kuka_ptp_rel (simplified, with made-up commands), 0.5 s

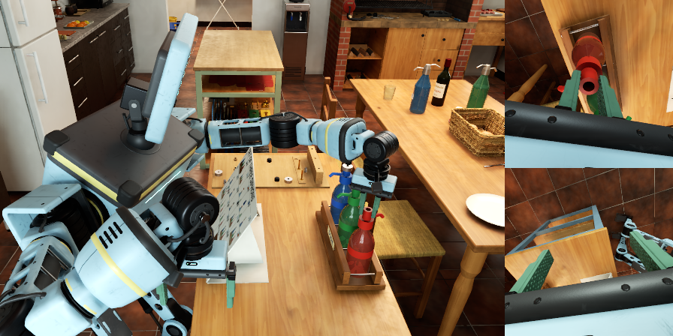R joints 132 57 -73 111 110 -115 -51, 421 -299 359, 0 -1 -100, -94 -34 0, 110. L joints 124 22 -88 46 92 -99 -70, 666 253 253, 0 -1 -100, -100 7 0, 24. Torso joints 413. Base. Camera 699 -749 941, -31 80 -50, 93 37 2

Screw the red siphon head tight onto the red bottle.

R: PTP_REL {A1 0.38, A2 -0.12, A3 0.18, A4 -0.19, A5 0.19, A6 -0.29, A7 0.06}
L: PTP_REL {A1 0.39, A2 -0.18, A3 0.01, A4 -0.36, A5 -0.04, A6 -0.34, A7 -56.43}
L: GRIP(0.3)
SET_torso({t1 -2.1})
